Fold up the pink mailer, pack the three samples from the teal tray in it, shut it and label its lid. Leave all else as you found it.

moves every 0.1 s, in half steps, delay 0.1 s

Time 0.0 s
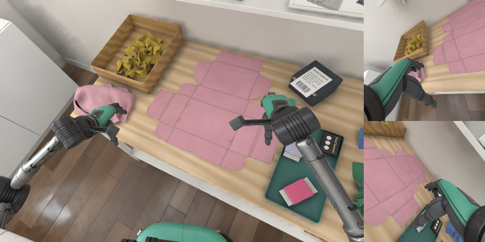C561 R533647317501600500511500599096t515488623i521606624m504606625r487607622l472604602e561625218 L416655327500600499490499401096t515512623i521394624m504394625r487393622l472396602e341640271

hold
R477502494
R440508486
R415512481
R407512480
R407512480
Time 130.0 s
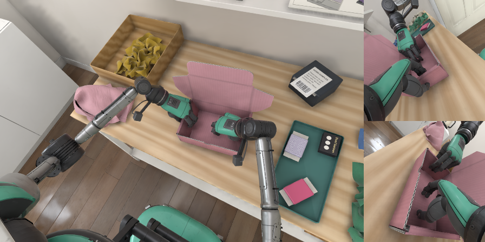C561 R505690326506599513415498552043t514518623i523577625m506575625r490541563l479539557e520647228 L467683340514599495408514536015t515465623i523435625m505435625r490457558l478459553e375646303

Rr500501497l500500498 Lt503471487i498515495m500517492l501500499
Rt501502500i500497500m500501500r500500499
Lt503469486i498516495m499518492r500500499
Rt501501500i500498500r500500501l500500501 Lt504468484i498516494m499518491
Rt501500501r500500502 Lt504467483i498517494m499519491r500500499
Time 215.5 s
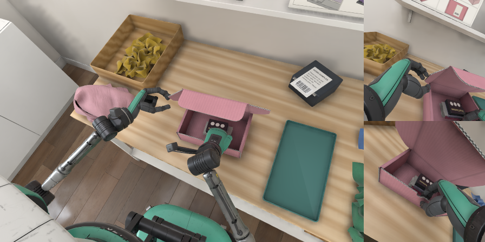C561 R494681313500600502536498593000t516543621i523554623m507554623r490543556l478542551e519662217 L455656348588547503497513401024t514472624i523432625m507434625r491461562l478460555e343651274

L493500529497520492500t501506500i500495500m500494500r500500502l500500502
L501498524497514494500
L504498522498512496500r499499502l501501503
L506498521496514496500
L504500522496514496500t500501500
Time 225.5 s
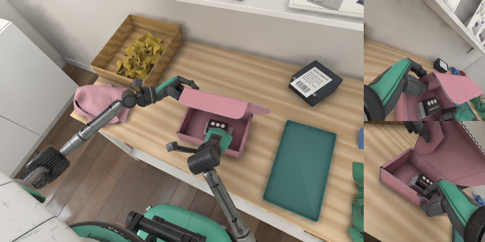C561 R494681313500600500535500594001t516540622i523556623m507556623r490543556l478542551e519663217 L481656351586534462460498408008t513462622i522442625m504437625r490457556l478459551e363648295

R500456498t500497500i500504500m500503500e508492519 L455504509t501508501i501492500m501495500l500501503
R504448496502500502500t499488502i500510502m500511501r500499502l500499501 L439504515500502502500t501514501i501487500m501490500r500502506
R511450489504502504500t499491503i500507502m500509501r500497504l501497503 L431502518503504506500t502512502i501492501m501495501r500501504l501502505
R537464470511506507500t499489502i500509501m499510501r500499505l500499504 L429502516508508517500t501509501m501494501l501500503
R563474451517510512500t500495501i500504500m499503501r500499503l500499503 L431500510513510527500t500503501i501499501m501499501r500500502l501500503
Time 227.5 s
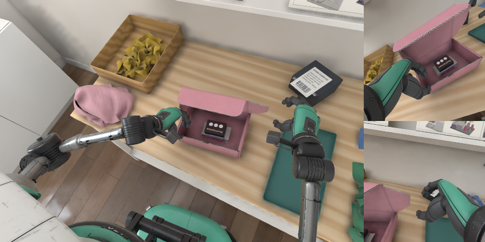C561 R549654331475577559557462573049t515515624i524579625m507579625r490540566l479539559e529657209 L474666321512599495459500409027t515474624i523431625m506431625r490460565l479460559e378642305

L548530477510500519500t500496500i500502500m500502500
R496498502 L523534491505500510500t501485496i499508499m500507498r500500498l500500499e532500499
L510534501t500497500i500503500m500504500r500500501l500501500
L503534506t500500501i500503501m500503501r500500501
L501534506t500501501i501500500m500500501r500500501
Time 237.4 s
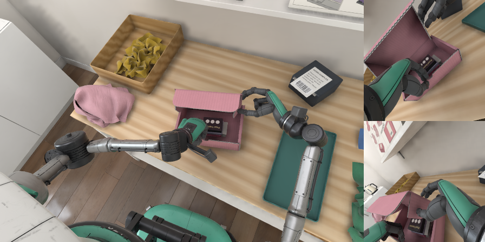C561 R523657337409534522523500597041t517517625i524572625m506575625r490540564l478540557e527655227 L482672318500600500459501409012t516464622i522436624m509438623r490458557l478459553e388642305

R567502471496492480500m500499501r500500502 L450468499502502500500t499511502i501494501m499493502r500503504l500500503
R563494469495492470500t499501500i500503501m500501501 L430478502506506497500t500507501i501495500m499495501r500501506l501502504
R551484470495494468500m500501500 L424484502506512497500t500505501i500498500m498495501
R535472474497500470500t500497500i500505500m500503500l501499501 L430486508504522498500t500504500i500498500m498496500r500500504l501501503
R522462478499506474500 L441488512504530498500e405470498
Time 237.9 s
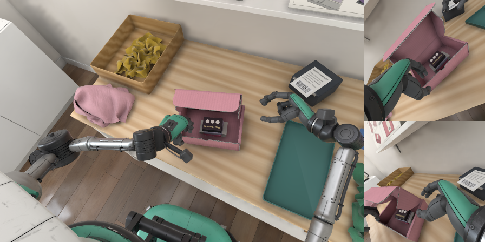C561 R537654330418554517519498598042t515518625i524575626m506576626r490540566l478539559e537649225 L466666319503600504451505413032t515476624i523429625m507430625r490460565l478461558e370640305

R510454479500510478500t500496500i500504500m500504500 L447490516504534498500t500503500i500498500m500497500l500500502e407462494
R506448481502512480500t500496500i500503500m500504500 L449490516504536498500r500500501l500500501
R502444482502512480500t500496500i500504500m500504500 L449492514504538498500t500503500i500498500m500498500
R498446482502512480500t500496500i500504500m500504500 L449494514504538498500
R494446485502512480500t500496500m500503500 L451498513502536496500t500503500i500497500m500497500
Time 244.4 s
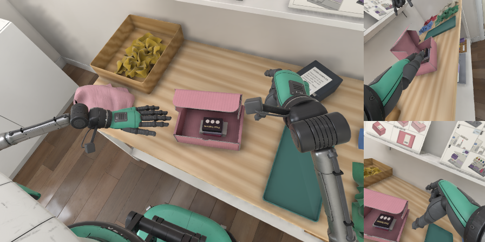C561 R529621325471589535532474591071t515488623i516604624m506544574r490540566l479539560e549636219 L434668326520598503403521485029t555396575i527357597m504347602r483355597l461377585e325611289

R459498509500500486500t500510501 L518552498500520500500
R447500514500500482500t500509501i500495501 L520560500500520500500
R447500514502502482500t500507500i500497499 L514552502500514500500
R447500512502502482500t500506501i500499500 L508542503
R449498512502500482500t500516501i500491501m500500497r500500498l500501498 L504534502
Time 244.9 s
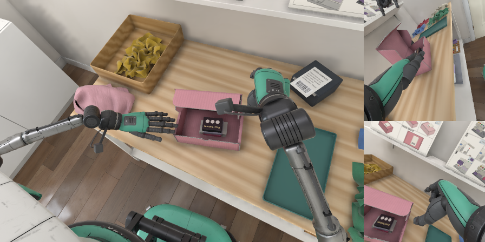C561 R519621327484592536529470591054t515500624i515594627m506544574r490540566l479539560e548636226 L438680326521598500402521497029t555396575i527357597m504347602r483355597l461377585e331620292

R449500512500500482500t500504500i500502499m499500500r500500499l500501500 L504530502
R449500512500500482500t500503500i500498499m500500501 L502528504e507506505
R447500514502500482500i500497498r500500501l500500501 L500518502
R449502514502502482500t500507500i500497501m501500500r501500500 Lm500501501r499502503
R453506515500502482500t501522498i501484501m500500497r500500498l500500498
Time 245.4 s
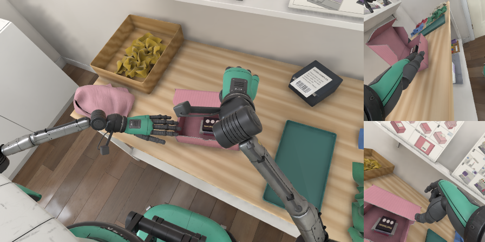C561 R506621330499593537524464590044t515507625i515589626m506544575r490540566l479539559e543635238 L438686326523597501403523498031t555396575i527355595m504345600r483353594l461377585e332621293

R459510514500500484500t500502500i500498500m500500499r500500501l501500500 Lr499504504
R469520515501500488500t500498500i500497499m500500501r500500501 Lm500503503r499505505
R482532518t500495500i500499498 Li499503503
R494542519t500508499i500498499m499500500r500500499 Lm500503503
R502546518t501523496i501484498m500500497r500500497l500500498 Li499503503
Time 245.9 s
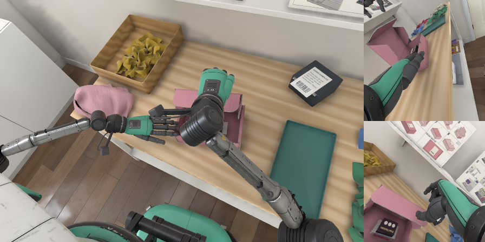C561 R498627334509592537521462590033t515514624i515581626m506544574r490540566l479539559e539637243 L439686326523597501403523498030t555396575i527355595m504346601r483354595l461377585e332621293

R503530512t500499500i500498500m499500500r499500500l500499500 Li500503504m500503503
R503512506m500500501r500500501l500500501 Lm500503504
Lr499504505
Li499504504
R500502500498500500500t500497500i500502500 Lm500502503r499505506
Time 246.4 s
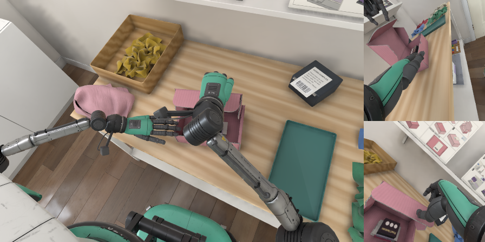C561 R498632336509592537521462590030t515516624i515578625m506544574r490540566l479539560e539639241 L439686326524597501403524498030t555396575i527356596m504347602r482354596l461377585e332621293

R500510502486500504500e500490514
R500520504473500507500t500497500i500502500
R503526506465500508500 Li500503504m500503503
R502528504465500508500 Lm500504504r499505506
R500526496472500505500 Lm500503503
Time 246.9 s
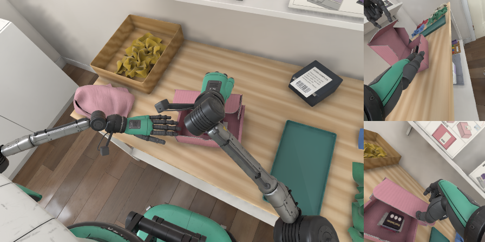C561 R498636336504598519522480595034t515513624i515580625m506544574r490540566l479539560e537636247 L439685326524597501403524498030t555396575i527356597m504347602r482354597l461377585e332621293

R496526486482500504500t500500501 Lm500502502
R496526478 Lr499506506
R495528474502500500500t500501500i500499500 Lm500501501
R495528472512500497500t500506499i500495500m500500499r500500499l500500499 Li500503503
R495534472518500496500t501512498i501488499m500500497r500500497l500500497 Lr499505505
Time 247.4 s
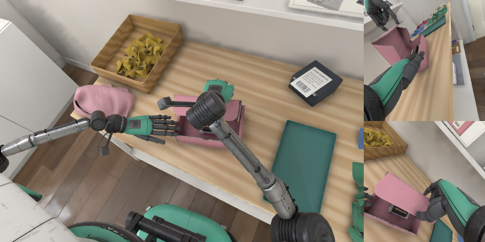C561 R497643331503599510523489597034t515513625i515580625m506544574r490540566l479539560e538639243 L439685326524597501403524498029t555396575i527356597m504347603r482355597l461377585e332621292

R495536474524500495500t501520497i501480497
R496534478528500495500t501514498i501486498m500500497r500500497
R495522487520500496500t500508499i500492499m500500497r500500497l501500498 Lr500506506
Rt500501500i500498500m500500497l501501498
Ri500498500m500500497r500500497l500500498
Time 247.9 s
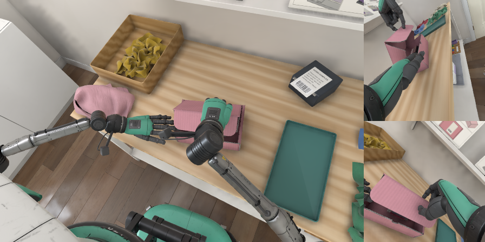C561 R496650326507596528522471593011t516529622i516567624m506544569r490540562l479539556e540643231 L439685326524597501403524498029t555396575i527357597m504347602r482355597l461377585e332621293

R500502502t500500501m500500497l500500498 Lm499501501r500506507
Rt500499501i500499500l500500498
R500506502496500500500t500497501i500501500m500500501r500501501l501500500
R500508502494500501500t500495501i500504501m500500505r500500502l500500502
R500510500492500501500t499490501i499509501r499501505l500499506 Lm500501500
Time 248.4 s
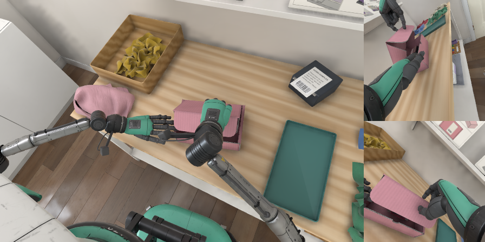C561 R496651326506596526522473594013t515527624i516568625m506543568r491540561l479540555e540643231 L439685326524597501403524498029t555396575i527357597m504347602r482355597l461377585e332621293

R500508500492500503500t500494501i499505501m500500503
R500508502492500503500t500489500i499509500m500500502r500500504 Lr500507507
R502508502492500501500t500494500i499503500m500500502r500500502 Lm500502502
R502514502498500500500t500490500i500508500m500500502 Lm500501502
R500518504504500500500t500492500m500500502 L494508501
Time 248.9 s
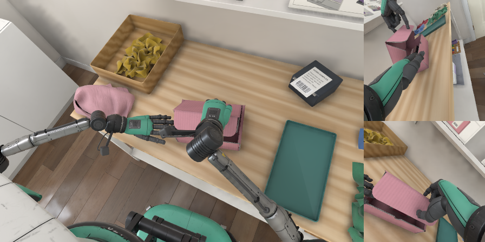C561 R496653326505598521522478595031t515515624i514579625m506543573r490541566l479539560e540643232 L439685327524597501403524498029t555396575i527357597m504348602r482355597l461377585e332621293

R501524510 L480494502
R504524516500500500500i501501500 L468478505
R504516514t500506500i500496500 L478458522m500500501
Rt500512500i500492500m500500499r500500499l500500498 L501444542498502502500i500499499r500497497
Rm500500498r500500498 L523434562i500498498m500499499r500494494
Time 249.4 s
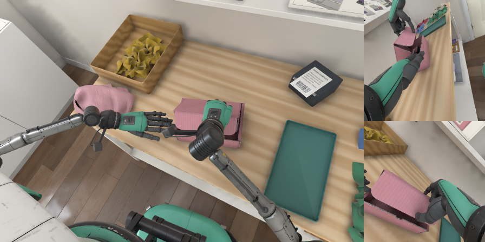C561 R497657328505597522522477595035t515512624i515582626m506543573r490541566l479539560e539644231 L435678331521598501402521498028t555396575i527359600m504347603r482361603l461377585e330618293

Ri501492499r500500497 L533436567500502502500i500498497m500499498
Ri501491499m500500498l501501498 L525456546
Ri501493499 L510482517i500499499m500499498
Rm500501498r500500498l500501498 Lm500497496
Rm500501498r500501498
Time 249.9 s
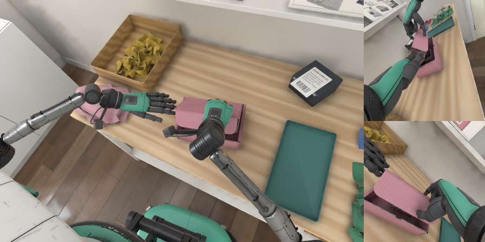C561 R497657328505597522522477595029t515517624i514580625m506543570r490541562l479540556e539644231 L440669340520598500402520499028t555396575i527356597m505350605r482355598l461377585e336619298

Rm500500497r500501497l500500498 Lm499497497
R498504500494500503500t500502500i501497500m500499499r500500499l501500499
R498504504484500504500t500499500i500499500m500499502r500499501l501500501 Lm499497497
R501504508478502504500i500501500m500500502r500500502 Lm499495495
R501506510476504505500t500498500i500502500r500500502l500500501e492488537 Lm499494494
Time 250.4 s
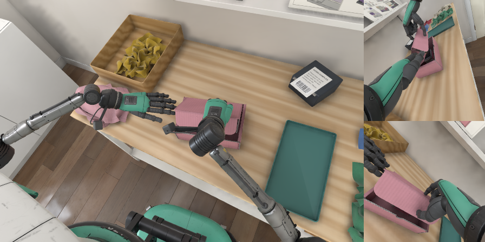C561 R497657329504599514524485596032t515515625i514581625m506543570r490541562l479540556e538644235 L440669340520598501402520499028t555396575i527357597m504349605r482355598l461377585e336619298

R501510510479504506500t500501500i501500500 Lm500494493
R503512510482502504500t501500500i501500500 Lm501495494
R503516508486502504500t501494500i501504501m500500501l500500501 Lm501499498
R503520508490500503500t501490500i501509501m500500502r500500502l500500502 Lm501495493
R501524506498500500500t500489499i501509500m500500503 Lm501497496
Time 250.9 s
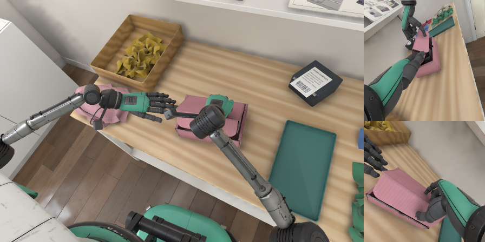C561 R497660331500600501526499597043t515508625i514588625m506543571r490541563l478540557e536642241 L440669340520598500402520499029t555396575i527357597m504348603r482355598l461377585e336619298

R500528500508500497500t500492499i501506500m500500503r500500502 Lm501495493
R500526496510500497500t500499500i501501500r500499502l501499502
Rt500510501i500491501m500500501r500500501l501499501 Lm501496494
R500506498502500500500t500512501i500489501m500500498r500500499l500500499 Lm500500501
R500504500m500500497r500500497 Lm499503504
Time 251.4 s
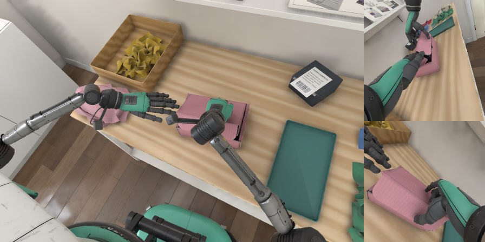C561 R497664331502600506526494596048t515505625i515593625m506543573r490540565l479539559e536644238 L440669340521598501402521499032t555396575i527357597m505343597r482355598l461377585e336619298

Ri501490501r500500497l500500498 Lm499504505
Rt501505500i501490501m500500498
Rl501500499
Rm500500499
Rm500500499r500501499l500501499 Lt503502501i500502502
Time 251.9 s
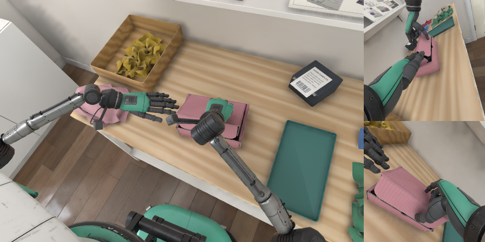C561 R497664331502600506526493596045t515507625i515591625m506543570r490540562l479539557e536644237 L440669340521598500402521499030t555396575i527357597m504347602r482355598l461377585e336619298

Lt518518510i499510510m501506506r500508508l500502502
Lt522546529i498519518m501520516r502544523l502521516
Lt502575543i498529522m502531520r506589507l511563514
Lt459591541i498528518m502533516r507593463l517579485
Lt444574524i499518510m501527509r505560450l513559461
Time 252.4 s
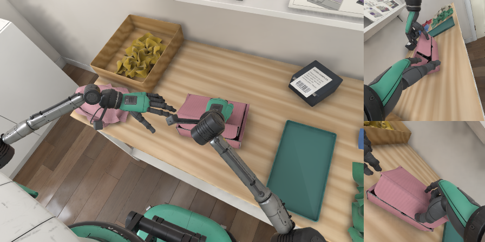C561 R497664331502600506526493596045t515507625i515591625m506543569r490541562l478540556e536644237 L440669340521598500402521499071t565466618i525385620m506377622r488443607l468438600e336619298

Lt456544506i499509504m500517503l510523461
Lt477519497l505502482
Lt489508498i500502501m500503500r500500494l502500494
Rm500500499l500500499 L514496515502504502500t494499500r500499495
Rt500505500r500500499 L539488540508508503500t497493502i500503501m500503501l500500498
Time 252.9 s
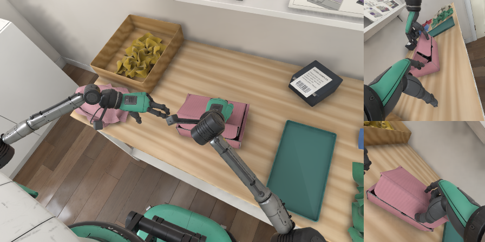C561 R497664331502600506526493596045t516507625i515591625m506543569r490541562l478540556e536644237 L440669341520598501402520500096t516511623i524394624m506394625r490460567l479461560e337619299

L559484558513510505500t499497501i500502501m500503500
Rm500500499 L565482565513510507500i500504501m500505500
Rr499500499l501500499 L563482566513512507500t499500500i500505501m500504500e582500549
L561480566515512506500t500497501i500502501m500502501
Rm500501499 L561480566515512506500t500485503i500503501m500506501r500500498l501500499
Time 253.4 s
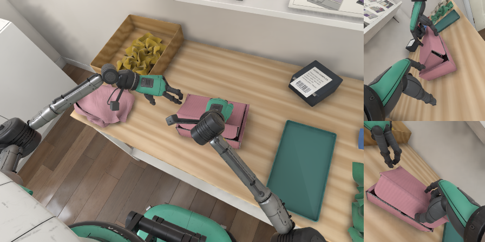C561 R497664331502600506526493596045t516507625i515590626m506544568r490541560l479540554e536644237 L456665358516598510402515512090t515506625i523403627m506399626r490460566l478461559e357622311

Ri501493501r500501499 L563482564515510506500t500498500i500498499m500503500r500500501l501500501
Rm500500499l500501499 L566488555515510506500t500501499i500498499m500503500r500500501
Rm500500499r500501499 L566498537517512504500i500497498m500502499r500500501l500500501
L570510517516512502500t500501498i500502498m500504499
Rt499505500 L572522496516512500500t500498499
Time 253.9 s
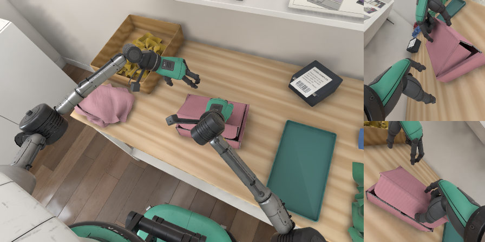C561 R497664331502600506526493596045t516507625i515590626m506544566r490542559l478541553e536644237 L473663370513597520403508524084t515503625i523404627m506405625r490460566l479461560e379620317

Rm500500501l501499500 L575530484516512498500t500496500i501503498m500505500
Rr500499501l501499501 L572534480518512498500t500495500i501500499
L559538486514508498500t500494500i500504500m500504500e542508493
L538542496508504497500t500490501m500504500r500500499l500500499e534510494
L519544504504502498500t500499500i500502500m500502500r500499500l501500500
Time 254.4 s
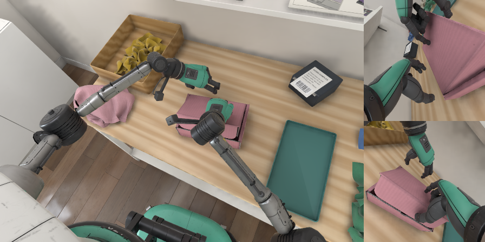C561 R497664331502600506526493596045t515508625i515590626m506544567r490541560l479540554e536644237 L489672367516594530406505533070t515495624i524410626m506411625r490460566l479461560e392622316

Ri500493500 L508548503t500497500i500501500m500502500r500499500
Rt500504500 L502534498t500487499i500507500m500507499r500500498l500500499
L497518490t500500499i500502500m500501500r500501500l500500501
L495504487t500503500l500500501
L494500483r500500501l500500501
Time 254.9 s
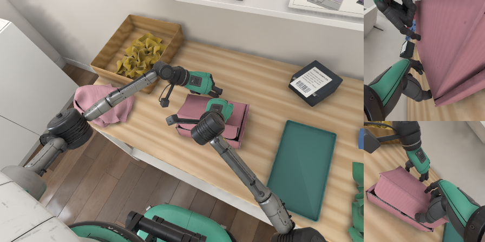C561 R497664331502600506526493596044t515507625i515589626m506544567r490541560l479540554e536644237 L490679366517594531406506533061t515490624i523414626m506414625r490460566l479461560e392626314

Rt500505500r500501499 L494502485
Rt500504500i500497500m500500499l500501499
Rt500503500i501500500
Rt501501500i500502500m501500500 Li502498500
Ri500502500m500500502r500499501l500499501
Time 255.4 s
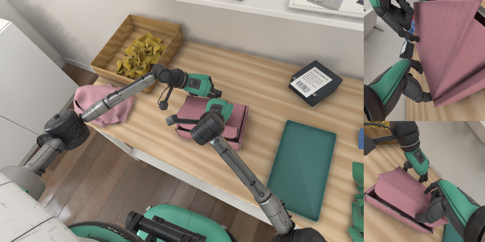C561 R497664331502600506526494596044t515507625i515587626m506544566r490542559l478541554e536644237 L489679365516594531406506532066t515494625i522413626m506413625r490460566l478461560e390627314

R502506498502504500500t500501500i500501500m500500501r500500501 Li503498500
R505514493508510499500t500501500i500499500m499500499r500501500l500501500
R505520489512512497500t500499500i500501500r500501499l500501499 Li503499499
R503522488511508495500t500499500m500500499
R498518484510502497500
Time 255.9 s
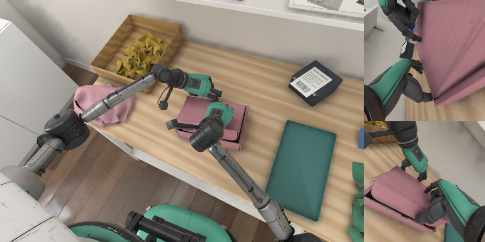C561 R498667329505599513531486594049t514503624i515590625m506544566r490542559l478541554e536646233 L489679365517594531406506532066t515494625i524413625m506413625r490460566l478461560e390627314

R493510477506500497500
R491502471506502497500 Li501499500
R491502469508502497500t500501500i500496500
R490504467510500497500 L498484504i498500501
R488506467512500497500i500495500 L499458510i498501501
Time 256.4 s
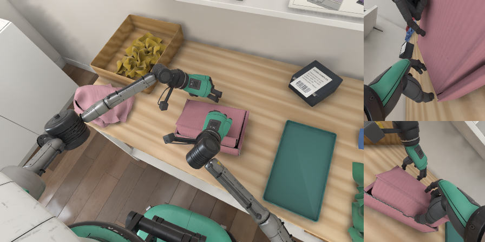C561 R496668323507598520531478592049t515504624i515592625m506544566r490542559l478541553e538647226 L489679364517594531406506533067t515494625i525412625m506413625r490460566l478461560e390626314

R489512469516500496500i500495501 L489440513498498500500
R491518473517500494500 L475438515496496500500
R491522475515500494500t500502500i500494501 L453448513492494501500t500501500i500499500m500499500
R491526477513500495500t500501501 L431458512488490501500e443480508
R494532483511500495500 L416468509486488502500m500498500
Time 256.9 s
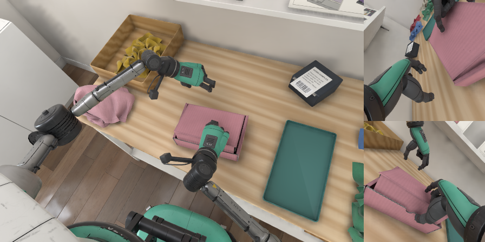C561 R494672316512594533530465589048t514505624i514591625m506544566r490542559l478541553e539649216 L480665368515595527404507528067t515494625i524412626m506412625r490460566l478461560e382621317

R497528490510500497500t501501501i501493501 L414470507486488502500t500501500
R497528494508500499500t501498500i501497501m500499508r500498507l501498506 L417480495484490500500t500502500i500498500m500497500
R498528496506500499500t501502500i501495501m500499507e501500488 L419494477480490498500m500498500
R500530496504500498500t500507499i501490500m500500503r500499503l501499503 L419514455477490494500t500504500i500496500m500497500
R500530496504500498500t500509500i501489500m500501498r500501498l500501498 L421528438477492492500
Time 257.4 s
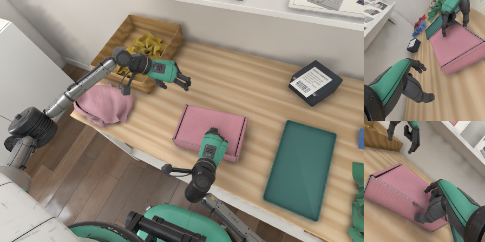C561 R493678315514590541529457586046t515506625i514592626m506543573r490540565l479539559e538649212 L458662363514598513402512517072t515497625i524409626m506409625r490460566l478461560e362621313

R500530496502500498500t500505500i501491500m500500497r500500497l500500497 L424536430477492490500t500504500i500496500m500497500e407510456
R500526498i501488501m500500498r500500498l500500498 L426538428475492491500
L444530444479494492500m500498500
R502520502494500503500m500500498r500501498l500501499 L473516473
Rm500500497l500501498 L495506494
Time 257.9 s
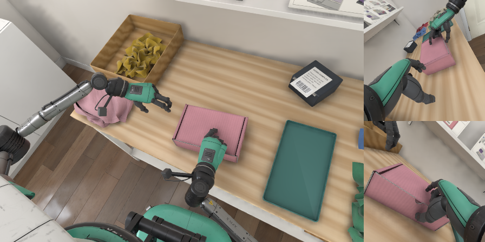C561 R493679315515589544528453584046t515509625i513596624m506544569r490541561l478540556e538650211 L443669348521598499403521509080t515501625i524406626m506406625r490460566l478461560e344622303

Rt501501500i502487502r500501498 L502502502498500500500
Rt501500500i502488502
Rt501499500i502490502m500500501l501500500
Rt500498500m500500502r500499501l501500501
Rt500498500i502490502m500500503r500499502l501499502
Ri502490502l500499502 L502502504
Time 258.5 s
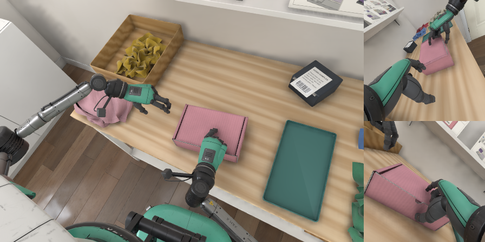C561 R493679315515588544529453584048t515507625i514597624m506544569r490541561l479540555e538650210 L443669347521598498403521509080t515501625i524406626m506406625r490460566l478461560e344622303

Rt500502500i502487502 L503504506
Rt500496499i502491501m500500505r499501503l500500503
Rt500496500i502490502l500500503
Ri502489502r500500502l500500502
Ri502487502r500500502l500500501
